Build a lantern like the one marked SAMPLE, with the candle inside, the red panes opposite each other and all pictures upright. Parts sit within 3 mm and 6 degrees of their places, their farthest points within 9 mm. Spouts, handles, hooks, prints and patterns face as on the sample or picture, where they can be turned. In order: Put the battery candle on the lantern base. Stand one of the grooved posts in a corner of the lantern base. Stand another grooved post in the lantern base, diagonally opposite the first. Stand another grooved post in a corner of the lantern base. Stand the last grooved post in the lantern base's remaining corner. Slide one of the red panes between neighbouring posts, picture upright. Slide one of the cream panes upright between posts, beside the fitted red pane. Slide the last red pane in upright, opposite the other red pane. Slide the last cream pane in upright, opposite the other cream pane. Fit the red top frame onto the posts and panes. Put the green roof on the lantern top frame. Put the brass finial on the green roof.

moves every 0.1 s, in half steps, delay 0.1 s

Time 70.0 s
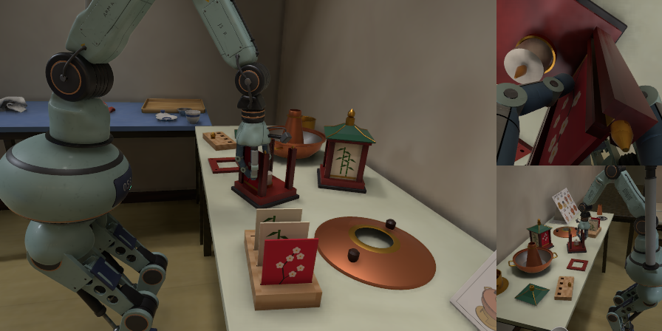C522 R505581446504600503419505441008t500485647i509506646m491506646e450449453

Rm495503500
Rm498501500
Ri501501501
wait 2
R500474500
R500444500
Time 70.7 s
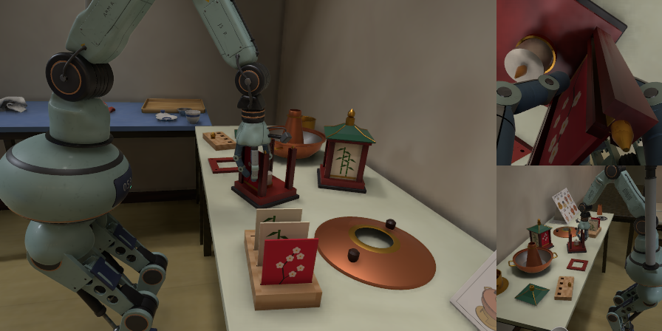C522 R505581446504600503419505441020t500482647i516509647m484509646e450449453

R498418501
R500404496499498498500
R504410473498488489500
R510430446495476482500
R514462419489464476500
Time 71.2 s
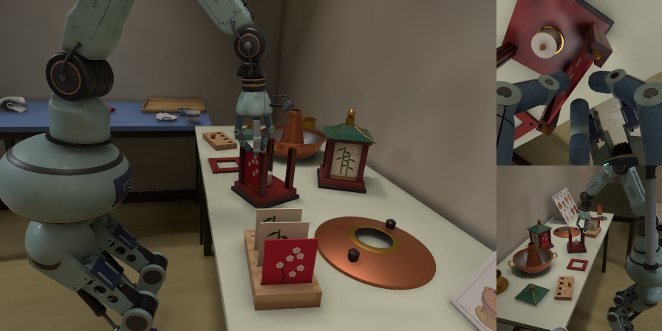C522 R506560443508600502422508438020t500482647i516509647m484509646e436440454

R519486400483454473500
R520498394480452480500
R521500393476454489500
R523498395478454500500
R524498394482452509500
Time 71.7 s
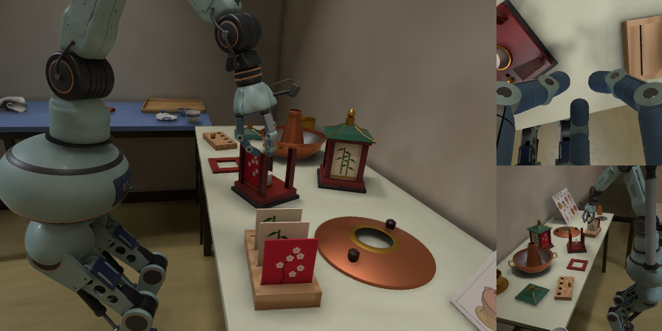C522 R511555417527596496455509411020t500482647i516509647m484509646e433439448

R524498394489450519500
R525500395496450527500
R525510395503452531500
R523526407508456531500
R516542437507470522500
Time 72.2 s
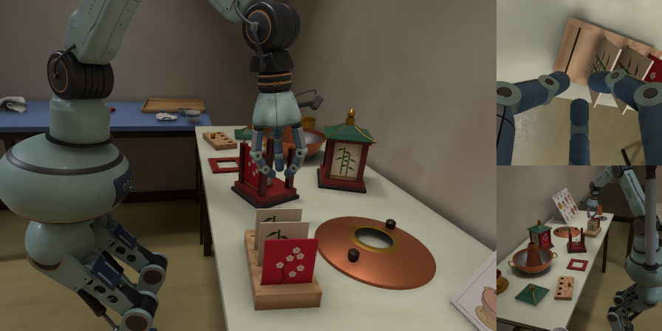C522 R518555388509600500500500400020t500482647i516509647m484509646e448452431

R508550471504486509500
R502532492
R502510499
R500500500500500500500
hold
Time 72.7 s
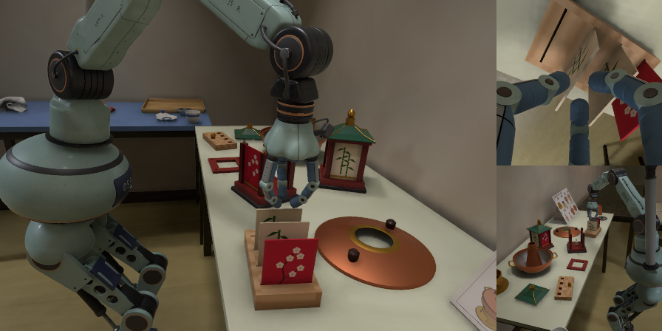C522 R519564379499600505514505401020t500482647i516509647m484509646e456464422

hold
R501524502
R501550502
R500576500
R500590500
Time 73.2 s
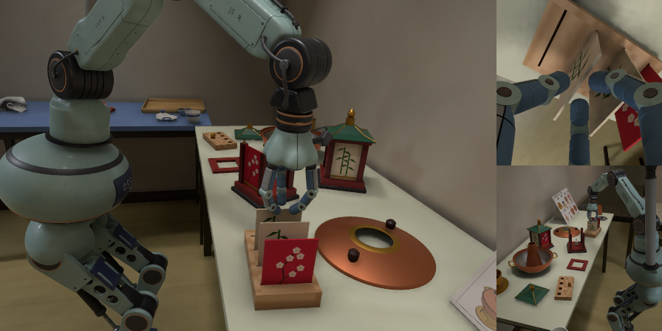C522 R519569380498600505514505401020t500482647i516509647m484509646e458467421

R500580500
R500556500
R500528500
R500508500
hold
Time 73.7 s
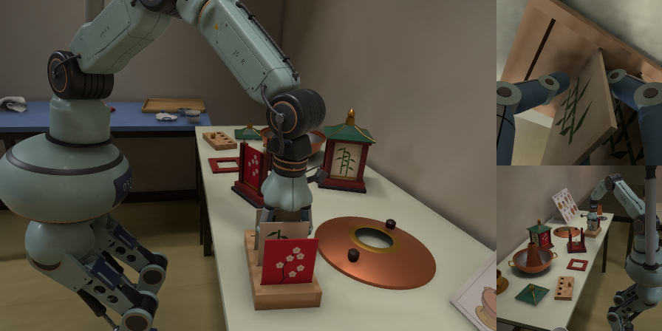C522 R519587380498600505514506401020t500482647i516509647m484509646e462475418

hold
R500500500t500505500i495497500m504498500
hold
Rt500505500i495497500m504497500
Rt500505500i495497499m504497500
Rt500505500i495497499m504497500
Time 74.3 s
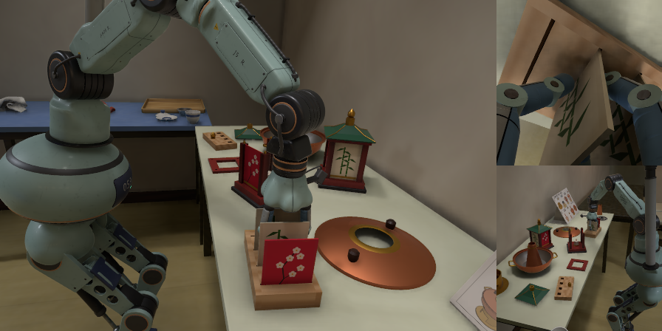C522 R519587380498600505514505401011t500487647i512507647m488507646e462475418

Rt500505500i495497499m504497500
Rt500501500i495496500m500500499
Rt500500499i495496499m500500499
Rt500505497i496496497m505497497
Rt500509496i493494494m509494496
